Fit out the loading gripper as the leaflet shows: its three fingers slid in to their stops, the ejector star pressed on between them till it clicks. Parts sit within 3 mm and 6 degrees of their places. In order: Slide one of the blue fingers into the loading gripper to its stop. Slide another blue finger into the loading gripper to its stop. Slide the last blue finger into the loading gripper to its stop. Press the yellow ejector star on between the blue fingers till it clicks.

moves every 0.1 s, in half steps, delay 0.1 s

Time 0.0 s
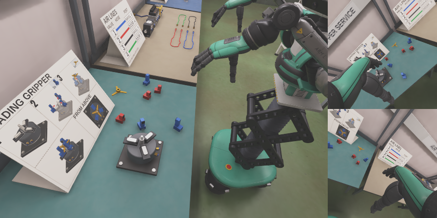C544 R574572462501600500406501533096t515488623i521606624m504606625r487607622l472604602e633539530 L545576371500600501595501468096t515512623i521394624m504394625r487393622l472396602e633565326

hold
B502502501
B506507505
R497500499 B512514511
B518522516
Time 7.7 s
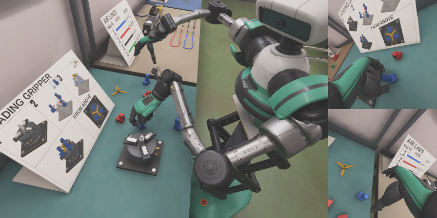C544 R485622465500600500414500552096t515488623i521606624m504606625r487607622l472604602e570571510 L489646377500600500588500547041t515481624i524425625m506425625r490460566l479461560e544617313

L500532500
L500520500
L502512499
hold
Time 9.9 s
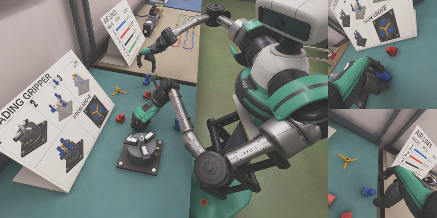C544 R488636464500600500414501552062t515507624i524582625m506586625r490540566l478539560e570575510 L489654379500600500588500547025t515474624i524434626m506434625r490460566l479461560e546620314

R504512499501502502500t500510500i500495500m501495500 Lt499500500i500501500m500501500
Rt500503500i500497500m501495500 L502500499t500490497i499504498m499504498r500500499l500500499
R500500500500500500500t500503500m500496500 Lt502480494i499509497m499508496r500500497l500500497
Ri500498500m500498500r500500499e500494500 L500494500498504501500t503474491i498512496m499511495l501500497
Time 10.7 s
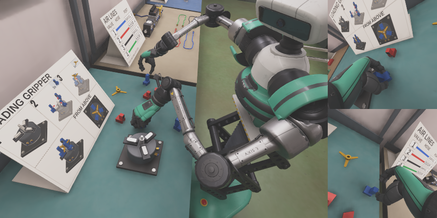C544 R488639463500600500415500552035t515522624i523572625m506574625r490540565l479539558e569575510 L489651379500600500592500539020t515471624i523436625m506436625r490460562l479461556e546618312

Rm500501500 L519466484500536500500r500500497l500500498
L523468482502536499500
L525470482502536499500r500499498l500499498
L522470480500536500500
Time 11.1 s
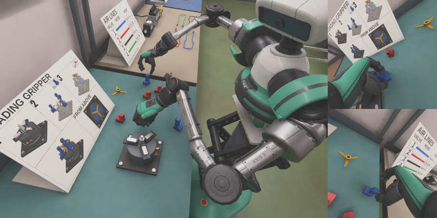C544 R488639463500600500415500552041t515519624i524575625m506575625r490540566l479539560e570575510 L494644375500600500599500510020t515471624i523436625m506436625r490460558l479460553e548614301

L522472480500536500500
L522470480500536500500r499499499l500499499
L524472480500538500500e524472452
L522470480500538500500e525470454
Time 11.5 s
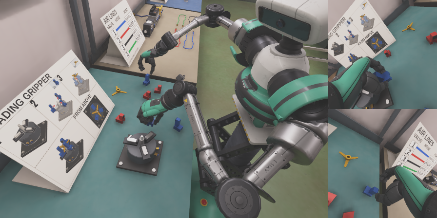C544 R488639463500600500415500552041t515519624i524575625m506575625r490540566l479539560e570575510 L499637371499600500599500483020t515471624i523436625m506436625r490459557l478459552e553611291

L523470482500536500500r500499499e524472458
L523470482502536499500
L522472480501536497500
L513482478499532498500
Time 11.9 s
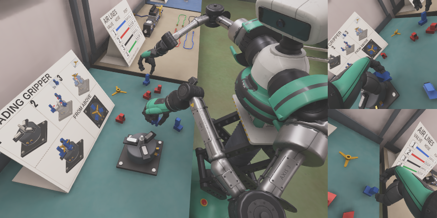C544 R488639463500600500415500552041t515519624i524575625m506575625r490540566l479539560e570575510 L504631367499600500590501456020t515471624i523436625m506436625r490458556l478458551e558604282

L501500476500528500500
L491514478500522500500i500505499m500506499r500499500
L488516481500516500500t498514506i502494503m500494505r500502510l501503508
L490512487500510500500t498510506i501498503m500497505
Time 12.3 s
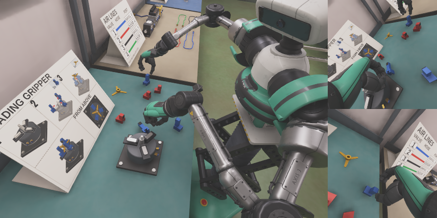C544 R488639463500600500415500552041t515519624i524575625m506575625r490540566l479539560e570575510 L504632363499600500580500440000t517454619i523445623m506447621r490458557l478459551e564601276

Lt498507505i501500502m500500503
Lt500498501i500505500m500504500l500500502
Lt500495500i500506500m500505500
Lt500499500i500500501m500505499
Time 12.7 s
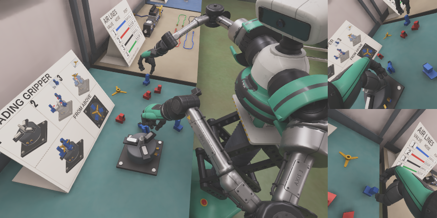C544 R488639463500600500415500552041t515519624i524575625m506575625r490540566l479539560e570575510 L503633361499600500578500438003t515463625i524444626m506445625r490460566l479461559e565601275

Lt499514503i500483504m499510490
Lt500531503i499465503m499514471
Lt501539500i495459498m500508458
Lt501536496i492468494m501500466
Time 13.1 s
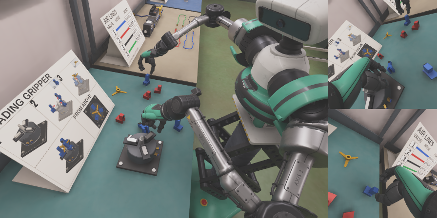C544 R488639463500600500415500552041t515519624i524575625m506575625r490540566l479539560e570575510 L503633361499600500578500438026t515482628i524420629m505461603r490460566l479461559e565601275

Lt500524495i493481495
hold
Lm500498497
Li499497499m500498497
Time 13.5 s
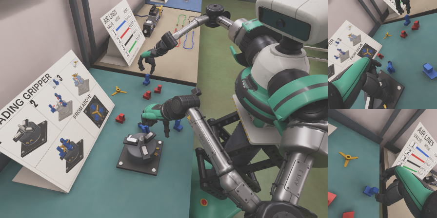C544 R488639463500600500415500552041t515519624i524575625m506575625r490540566l479539560e570575510 L503633361499600500578500438069t515511623i516397625m506458578r490460566l479461559e565601275

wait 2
Lm500500499
R498492501500498500500 L499500503500498500500t500490502i500504502
R494472502500490500500 L496500506500488500500t500484502i500510502
R491452506500482500500 L491498510500478500500t500484501i500512501
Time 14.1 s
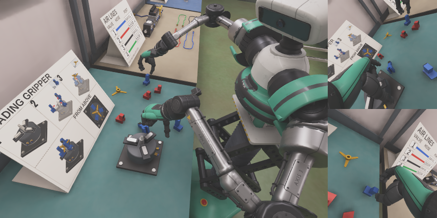C544 R488638463500600500414500552041t515519624i524575625m506575625r490540566l479539560e570575510 L503633362499600500579500438069t515510623i515396624m506457574r490460566l479461559e565601275

R491440506500478500500 L487496516500470500500t500488500i500513500
R490436506500478500500 L486498518500464500500t500489500i500511500
R491446506500480500500 L487500520500462500500t500487500i500511500
R493460505500484500500 L485498521500462500500t500486500i500512500
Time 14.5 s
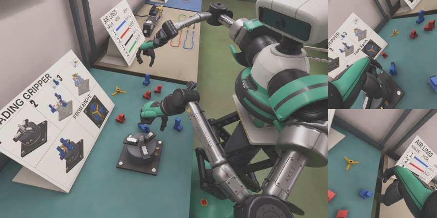C544 R486627464500600500408500538041t515519624i524575625m506575625r490540566l479539560e573573511 L501632365500600500590500456042t515491624i515413625m506457574r490460566l479461559e560604280

R496480501 L485498521500462500500i500511500
L487498520500462500500t500500499i500503500
L486498518500462500500t501492498i501510498m500500498r500500498l500499499
R500500500 L484498519500464500500t500499500i500504500m500500501r500499500l500499500
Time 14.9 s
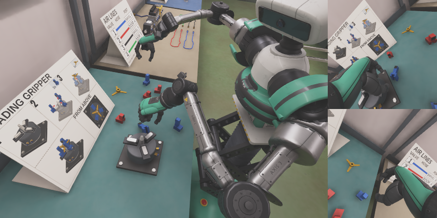C544 R485622465500600500405500531041t515519624i524575625m506575625r490540566l479539560e574572512 L497632369500600500599500483023t515479624i515425626m506457574r490460566l479461559e553607289

L485500521498464501500t500495500i500507499m501500500r500500499
L487500520498462501500t499503501i499498501m500500501r500500501
L487500520500462500500t500502500i500499500
L487498520500462500500l501501500
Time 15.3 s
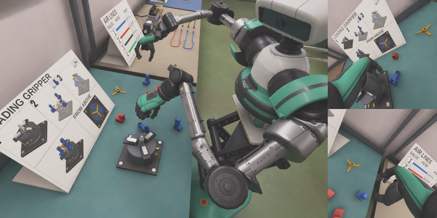C544 R485622465500600500405500532041t515519624i524575625m506575625r490540566l479539560e574572512 L494632373500600500599500511017t515476624i515431625m507457574r490460565l478460559e546609299

L487498520500462500500e474496553
L487500520495464498500
L488504520489470494500e466474556
L490506519481476490500e457432545
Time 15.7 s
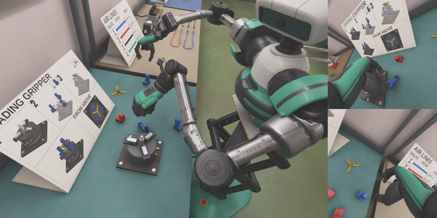C544 R485622465500600500405500532041t515519624i524575625m506575625r490540566l479539560e574572512 L490632377501600499592500539020t515478624i516429625m506457574r490460566l479461559e541609311

L492508514474482484500e456402541
L495508509471488481500e463402547
L498512505470492479500e474420553
L498512505470492479500e482434563
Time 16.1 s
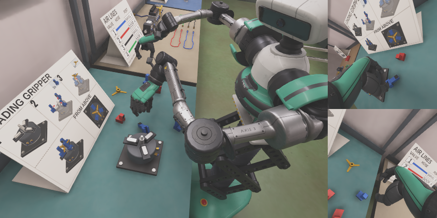C544 R485622465500600500405500532041t515519624i524575625m506575625r490540566l479539560e574572512 L489634379510598485586499552020t515478624i516429625m506457574r490460566l479461559e532592321

L498510507470492479500e489444571
L500514506470492478500e497456579
L500514504470492479500e502464583
L500512504471494481500e508476581
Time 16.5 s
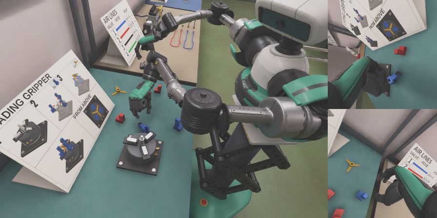C544 R485622465500600500405500532041t515519624i524575625m506575625r490540566l479539560e574572512 L489637379530588462581498559020t515478624i516429625m506457574r490460566l479461559e529580336

L500512504474494482500e513490577
L500512504479494485500e516498569
L499508503486496491500e513502551
L501504502491498493500e511504532
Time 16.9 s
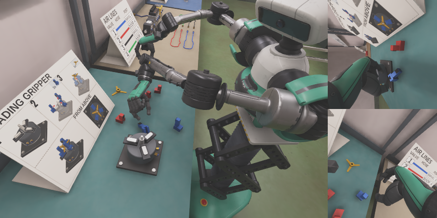C544 R485622465500600500405500532041t515519624i524575625m506575625r490540566l479539560e574572512 L489639379543574448577499563020t515478624i516429625m506457574r490460566l479461559e532577353

L500502500495500498500
hold
hold
L496520491
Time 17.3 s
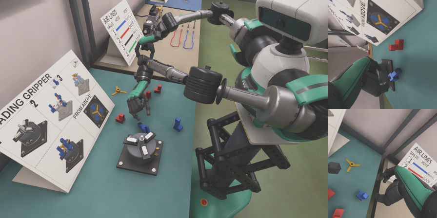C544 R485622465500600500405500532041t515519624i524575625m506575625r490540566l479539560e574572512 L488640379545571445577500564020t515478624i516429625m506457574r490460566l479461559e533577357

L493542481e497532488
L493552483e499544492
L496552489e503544497
L498540494e504536500
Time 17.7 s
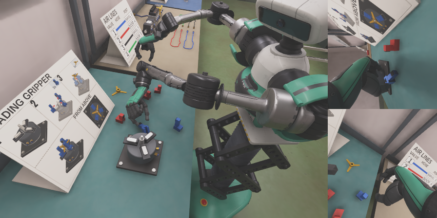C544 R485622465500600500405500532041t515519624i524575625m506575625r490540566l479539560e574572512 L487647376545571445577500564020t515478624i516429625m506457574r490460566l479461559e533583356

L501526497e504524500
L503512501e503512501
hold
hold
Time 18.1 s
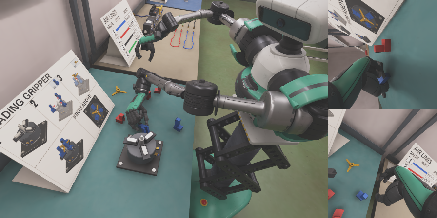C544 R485622465500600500405500532041t515519624i524575625m506575625r490540566l479539560e574572512 L487653376545571445577500564020t515478624i516429625m506457574r490460566l479461559e534589356

hold
L500502500t500496500i500504500
L503504501
L503502503
Lt500497500i500504500
